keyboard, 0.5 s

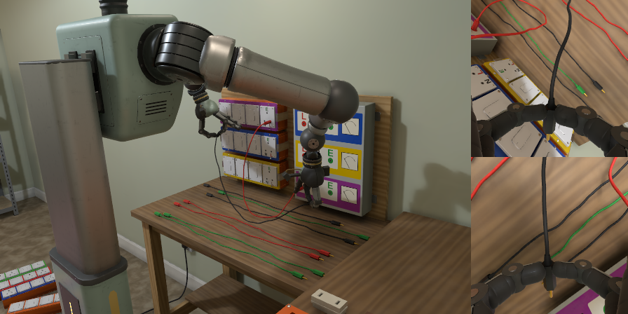R 219 530 1214, 0 99 16, -18 -15 97, 6, tips 0 -13 129, 23 92 138, 0 10 131, -23 94 136. L -90 349 1510, 34 94 -7, -93 35 11, 5, tips 0 13 129, 23 -92 138, 0 -10 131, -23 -91 138. Base. Camera 626, -2 28 96, 100 6 0

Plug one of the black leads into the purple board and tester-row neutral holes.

R> d4 f1 w43 i1 q19 l1 x6 thumb 0 3 -2 index 0 -3 1 middle 0 -3 -3 ring 0 1 -2 L> d71 r38 s18 i1 e19 l6 x5 thumb 0 -2 -1 middle 0 2 -3
